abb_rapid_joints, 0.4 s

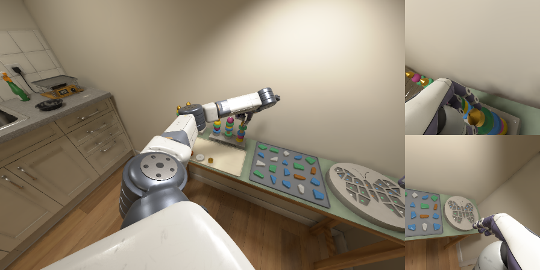R joints 117 15 -78 101 -98 101 -96, 477 31 424, 0 0 -100, 100 0 0, 96, tips 15 -12 123, 21 106 124, 4 106 125, -13 107 122, -28 104 102. L joints 67 56 -58 76 38 -105 97, 591 534 166, 1 0 -100, -2 -100 0, 7, tips 4 -31 124, 27 -61 126, 7 -45 69, -10 -42 62, -22 -40 56. Torso joints 688. Base. Head 63 40. Camera 89 75 609, 35 68 -64, 89 -46 0
T_ROB_R: MoveAbsJ [116.5,15.2,-77.8,101.1,-98.2,101.1,-95.9], vmax, fine, tool0;
T_ROB_R: g_MoveTo 96.0;
T_ROB_R: Set_thumb [14.9,-12.0,123.1];
T_ROB_R: Set_index [21.1,105.6,124.2];
T_ROB_R: Set_middle [3.9,106.3,125.3];
T_ROB_R: Set_ring [-12.5,106.7,121.6];
T_ROB_R: Set_little [-28.1,104.4,102.2];
T_ROB_L: MoveAbsJ [67.0,56.0,-58.2,76.3,37.6,-105.5,96.7], vmax, fine, tool0;
T_ROB_L: g_MoveTo 7.2;
T_ROB_L: Set_thumb [3.6,-30.8,124.1];
T_ROB_L: Set_index [26.6,-61.1,125.6];
T_ROB_L: Set_middle [6.9,-45.1,68.9];
T_ROB_L: Set_ring [-9.7,-42.2,62.0];
T_ROB_L: Set_little [-21.7,-40.2,56.5];
Set_torso [687.5];
Set_base [0.0,0.0,0.0];
Set_head [62.7,39.8];

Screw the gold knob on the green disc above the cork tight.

T_ROB_L: g_MoveTo 7.0;
T_ROB_L: Set_thumb [-3.8,-30.4,124.0];
T_ROB_L: Set_index [33.0,-60.7,125.8];
T_ROB_L: Set_middle [6.8,-45.1,68.3];
T_ROB_L: Set_little [-21.4,-40.2,56.6];
Set_base [-0.1,-0.2,0.0];
Set_head [62.6,39.7];
